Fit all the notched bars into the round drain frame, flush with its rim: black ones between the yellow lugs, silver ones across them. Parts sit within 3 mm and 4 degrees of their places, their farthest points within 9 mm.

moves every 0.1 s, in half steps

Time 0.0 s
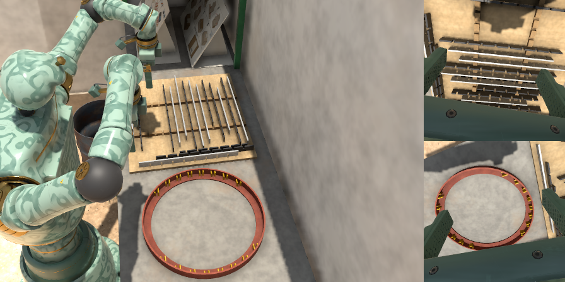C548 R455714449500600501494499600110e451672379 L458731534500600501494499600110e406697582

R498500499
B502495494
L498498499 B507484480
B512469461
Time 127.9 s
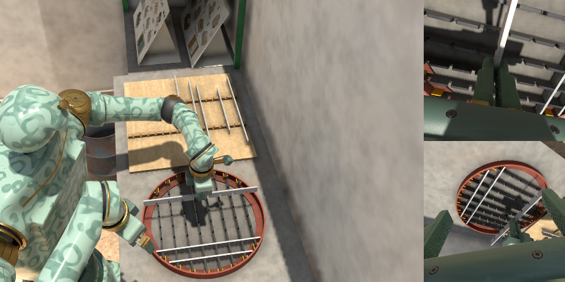C548 R463720374514596524420497560110e424688300 L502773435499600500517500401005e478740501

L520500397
L515510417e507520416
L510522439498502499500e498528436
L507534466
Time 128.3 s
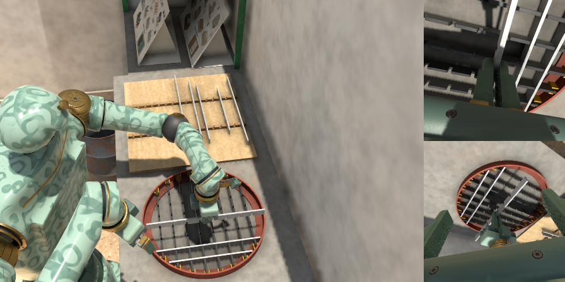C548 R463720374514596524420497560110e424688300 L506775417499600500516500401005e481742483

L503538484
L500536496
L499530502
L499516502
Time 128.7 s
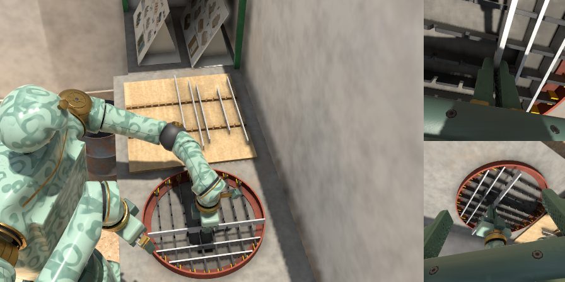C548 R463720374514596524420497560110e424688300 L506782415499600499516499401005e479748480

hold
hold
L497502501
L497506503501498498500
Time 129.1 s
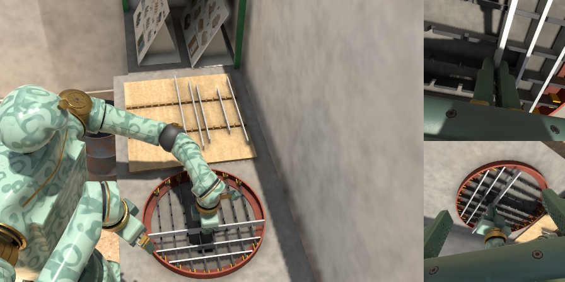C548 R463720374514596524420497560110e424688300 L506784415499600499516499401005e479749480

L497510501
L497512501500500500500
L498514499
L498514499
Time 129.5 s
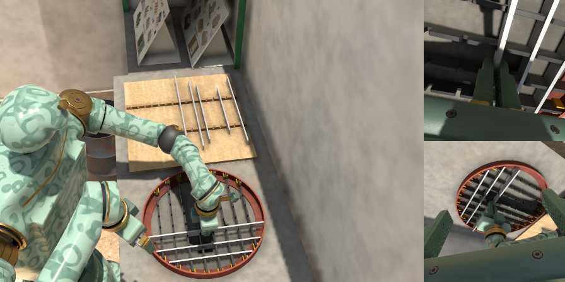C548 R463720374514596524420497560110e424688300 L506787415499600499517499401005e478751480

L498514499
L498514499
L500516500
L499514502
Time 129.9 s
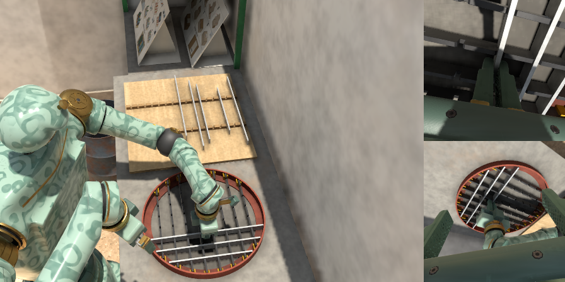C548 R463720374514596524420497560110e424688300 L506791415499600499517499401005e477754480

L498506499
L498500499
hold
hold
L497502501500500500515
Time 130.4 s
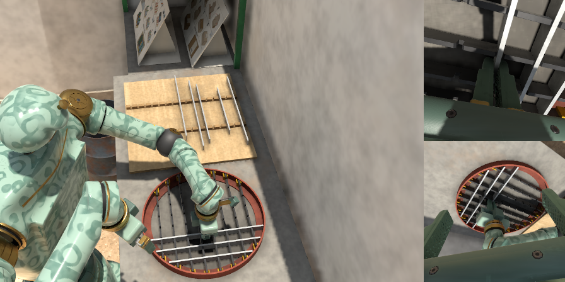C548 R463720374514596524420497560110e424688300 L506792415499600499517499401005e476754480

hold
hold
L500498500
L500492500
L500478500
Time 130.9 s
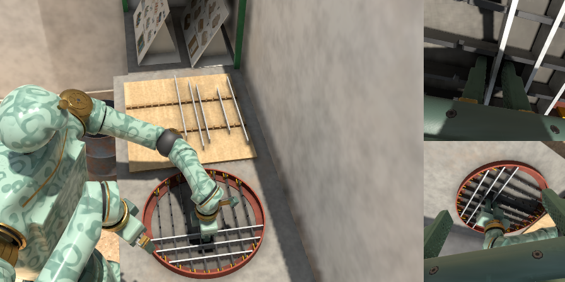C548 R463720374514596524420497560110e424688300 L506792415499600499517499401020e476754480

L499460502
L499438506e517460510
L498432525500494500497e519454526
L496438549500482500500
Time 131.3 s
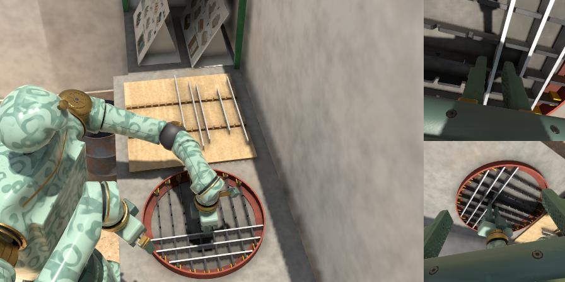C548 R463720374514596524420497560110e424688300 L506781417500600499518499402019e480747483

L494458576500472500500
L493478600500466500500
L490494611499462502500
L491500619499460502500e467492608
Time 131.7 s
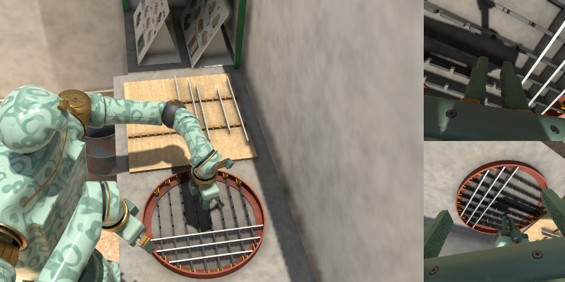C548 R463720374514596524420497560110e424688300 L504775435500600499540499408017e478740502

L491500619501460503500e459494602
L490500616502460501500
L491500619502460501500
L491500619502460501500
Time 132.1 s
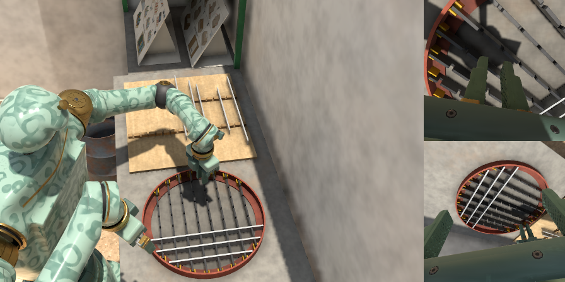C548 R463720374514596524420497560110e424688300 L503775457501600499562499421017e468739523

L491500619500460500500
L490500616500460500500
L491498614501460503500
L492498617501460503500
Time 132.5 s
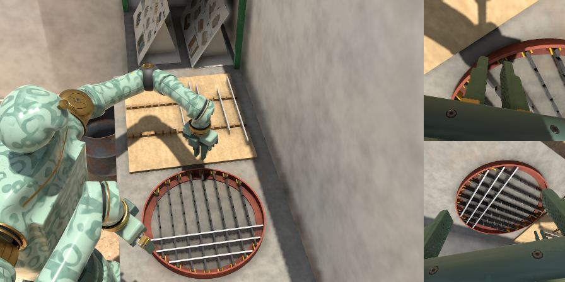C548 R463720374514596524420497560110e424688300 L501776484500600499584499446017e453734539

L493498615500462500500
L492498617500462500500
L491498614502462501500
L492498612502462501500
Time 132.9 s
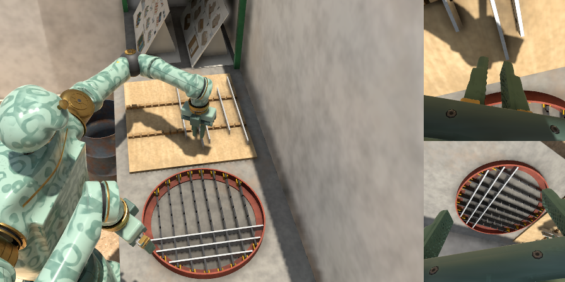C548 R463720374514596524420497560110e424688300 L500776509500600499596500471017e438727549

L493498613500460500500
L493498615500460500500
L492498612500462500500
L492498610503464499500
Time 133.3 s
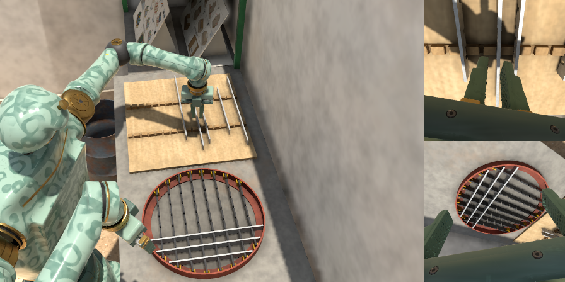C548 R463720374514596524420497560110e424688300 L498776533500600498600500500017e427720554

L492504593503468499500
L494514567500476500500
L497524540500486500500
L499528517
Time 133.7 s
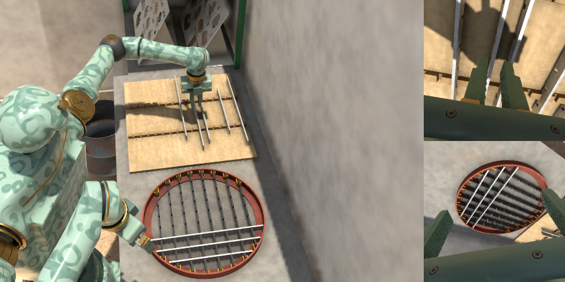C548 R463720374514596524420497560110e424688300 L497779548500600498598500517017e424718555

L499522502
hold
L500502500
hold
hold
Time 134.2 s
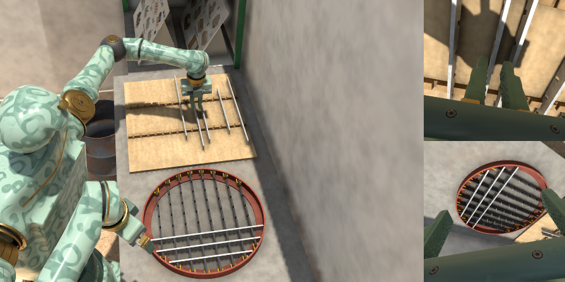C548 R463720374514596524420497560110e424688300 L497782548500600499598500518017e424718555

hold
L498504499
L496510498
L496518500
L497522501
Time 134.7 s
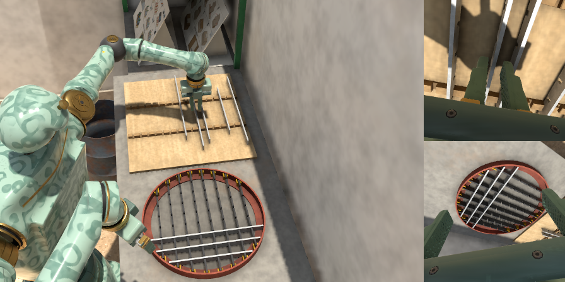C548 R463720374514596524420497560110e424688300 L497783548500600499598500518017e424718555

L500524500
L500524500
L500520500
L500514500
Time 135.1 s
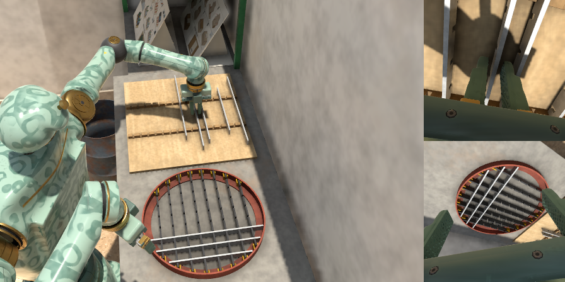C548 R463720374514596524420497560110e424688300 L497789548500600499598500518017e425719554

L498508499
L498502499
hold
L500498500500500500483
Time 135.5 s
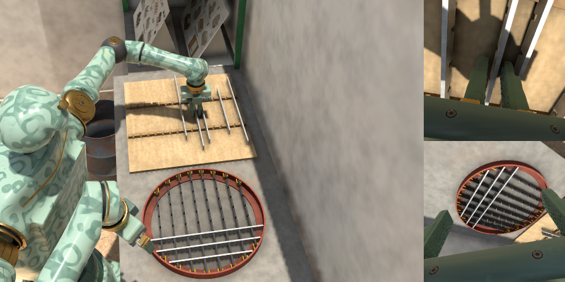C548 R463720374514596524420497560110e424688300 L497790548500600499598500518017e425719554

hold
hold
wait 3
L500486500
L500472500
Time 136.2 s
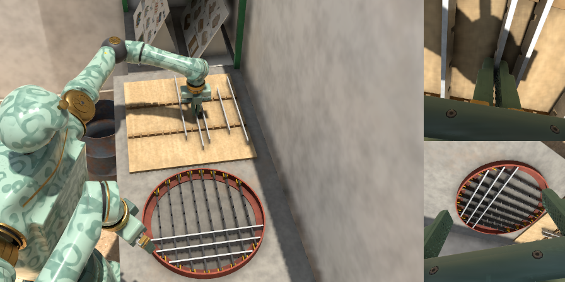C548 R463720374514596524420497560110e424688300 L497790548500600499598500518005e425719554

L498454499
L499440497
L500438489500498500500
L506444476500494500500
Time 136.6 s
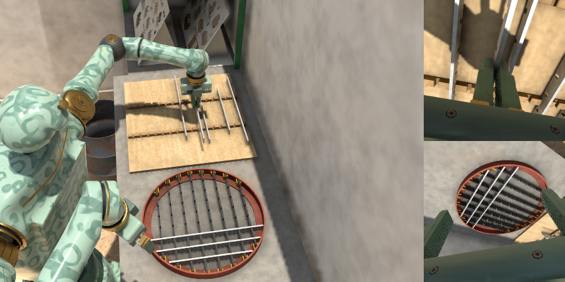C548 R463720374514596524420497560110e424688300 L497779548500600499598500518005e424717555

L516462450500482500500
L523476423500470500500
L529488401500464500500
L531496396498462499500
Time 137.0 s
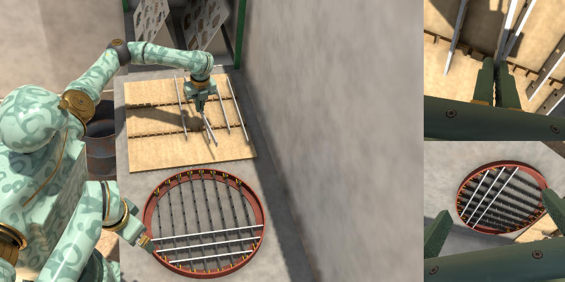C548 R463720374514596524420497560110e424688300 L501773533500600500593500537005e431722553

L530498393498462499500
L527498390498460499500
L523498390498460499500
L518498390498460499500
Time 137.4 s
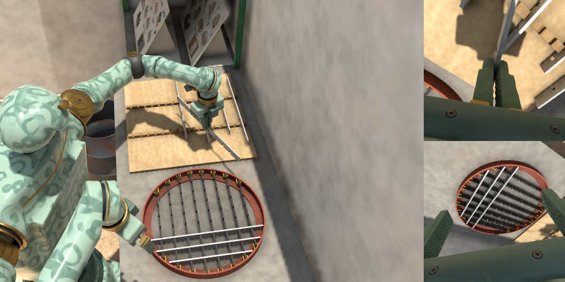C548 R463720374514596524420497560110e424688300 L507773510500600499578500562005e444730546

L515498388500460500500
L513498388500462500500
L509498386498462499500
L506498389498460499500
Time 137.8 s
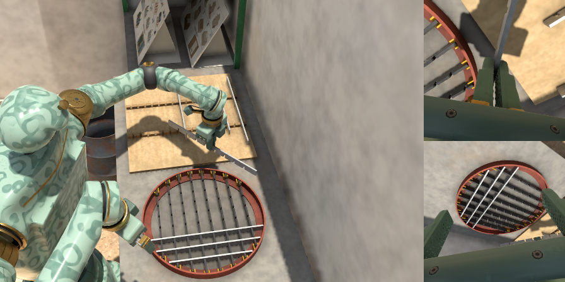C548 R463720374514596524420497560110e424688300 L511773486500600500557500582005e458732536

L501498389498460499500
L498498387498460499500
L494498386498460499500
L491496387498460499500
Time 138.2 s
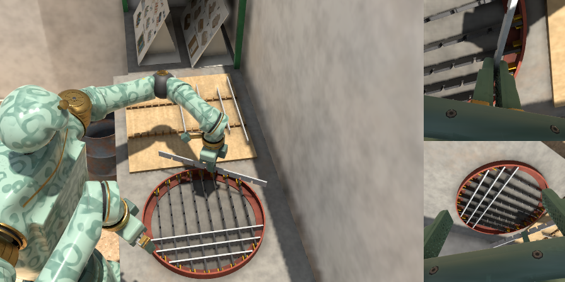C548 R463720374514596524420497560110e424688300 L511773463500600500530500595005e470731523

L489496388500462500500
L486496389500462500500
L483496390498462499500
L483498396498464499500e529494421
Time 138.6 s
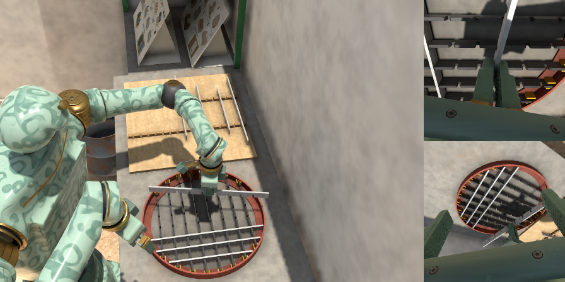C548 R463720374514596524420497560110e424688300 L508773439500600500501500600005e479727506

L485508417498470499500
L487520440498476499500
L493532466
L497538483
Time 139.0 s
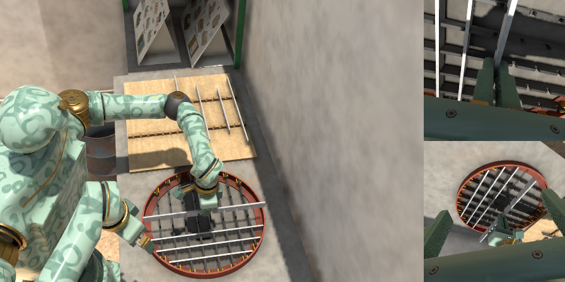C548 R463720374514596524420497560110e424688300 L506777425500600500484500599005e482729495

L498536495
L498528499
L499514502
L499502502
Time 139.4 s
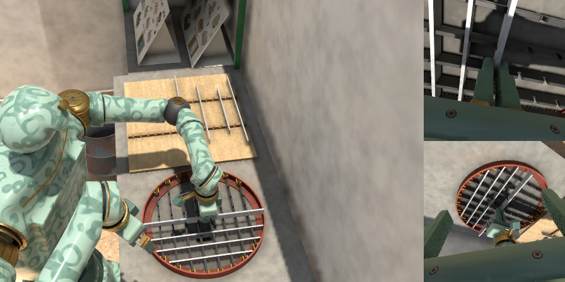C548 R463720374514596524420497560110e424688300 L506784424500600499484501599005e482733494

hold
hold
L499502502499498502500
L498506504
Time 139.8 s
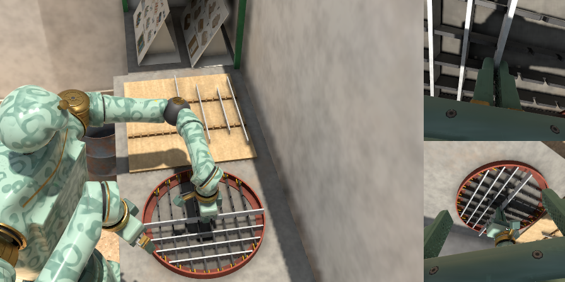C548 R463720374514596524420497560110e424688300 L506785425499600499483501599005e481734495

L499510502
L497510501
L498512499
L498512499
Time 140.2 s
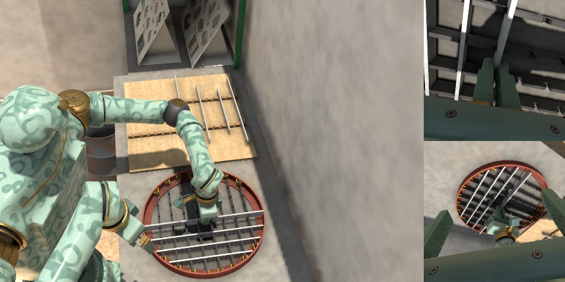C548 R463720374514596524420497560110e424688300 L505788425499600499483501599005e481735495

L498514499
L499516502
L499516502
L500512500
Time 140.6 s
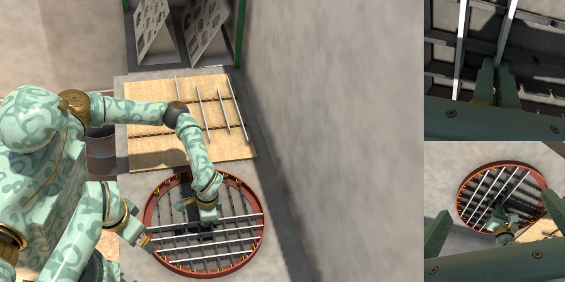C548 R463720374514596524420497560110e424688300 L506791425499600499483501599005e481738495

L498506499
hold
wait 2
L499502502500500500515
hold
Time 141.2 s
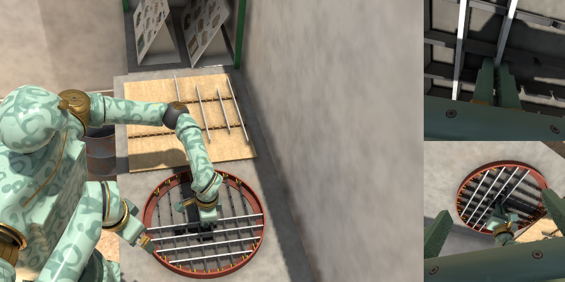C548 R463720374514596524420497560110e424688300 L506792425499600499483501599016e480738495

hold
hold
L498496499
L498486499
L500474500
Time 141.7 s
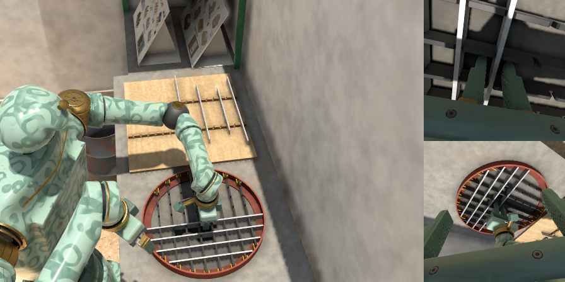C548 R463720374514596524420497560110e424688300 L505791425499600499483501599020e481738495

L501452503
L500436509500498500500
L505436524501492498500e503464519
L512448542501484498500
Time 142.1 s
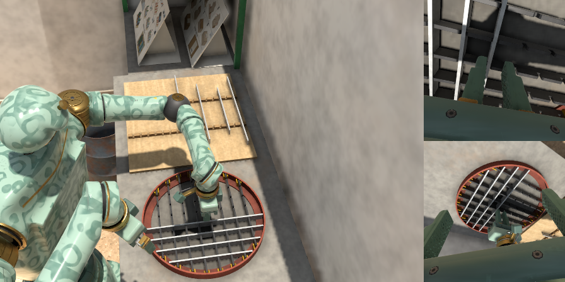C548 R463720374514596524420497560110e424688300 L506780427500600499481501598020e481731497

L520468568502474496500
L527482591503464493500
L529494603504460491500
L531498608504460491500
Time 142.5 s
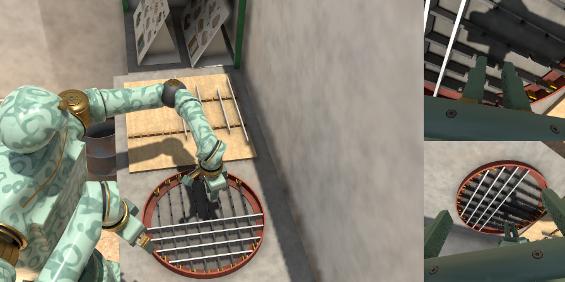C548 R463720374514596524420497560110e424688300 L511776441504600501462501593020e478726510

L531500608505460494500
L530500605505460494500
L531498608506460492500e468498552
L531498608508460492500e468500547
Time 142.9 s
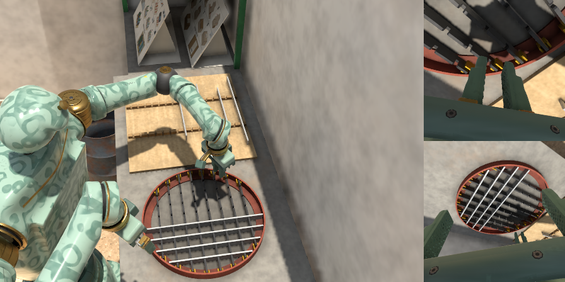C548 R463720374514596524420497560110e424688300 L518776467509599507434501575020e470725523

L529498607507460494500
L529498607507460494500
L529498607507460494500
L528498609509460495500
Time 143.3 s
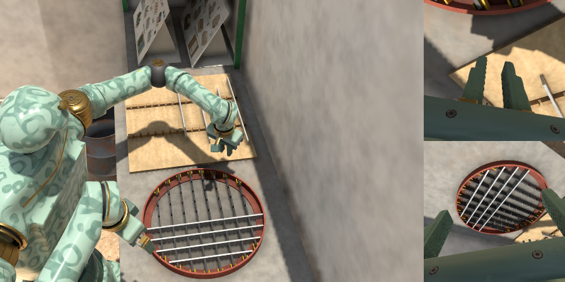C548 R463720374514596524420497560110e424688300 L524775489509599514415501553020e464724531

L528498609511460496500
L529498607511462496500
L527498606509462495500
L527498606509460495500
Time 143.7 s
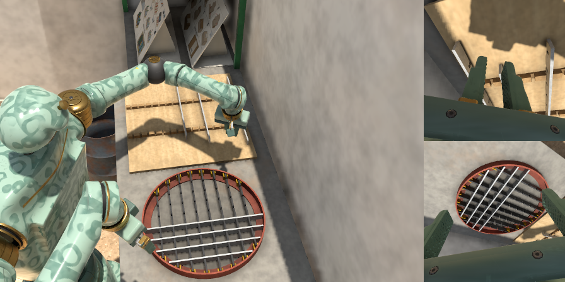C548 R463720374514596524420497560110e424688300 L530775509507597522405500531020e461723534

L527498606510460498500
L527498606512462499500
L525498601511462500500
L525498596509464500500
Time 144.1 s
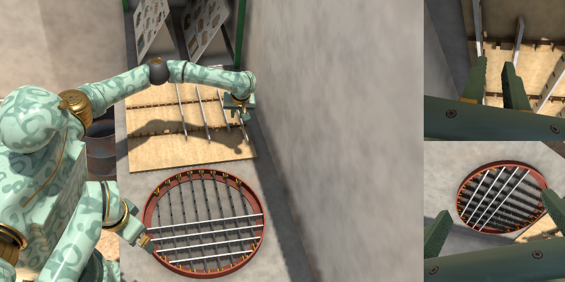C548 R463720374514596524420497560110e424688300 L535775532500596529400500502020e464723531

L521506575507472499500
L515514550505480498500
L508520526505490498500
L503522508
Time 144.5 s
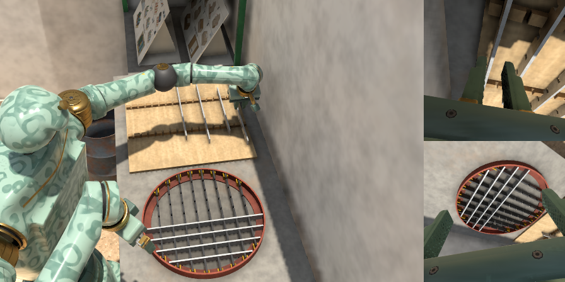C548 R463720374514596524420497560110e424688300 L539778547494594533402500482020e469724525

L500514500
L500506500
hold
hold
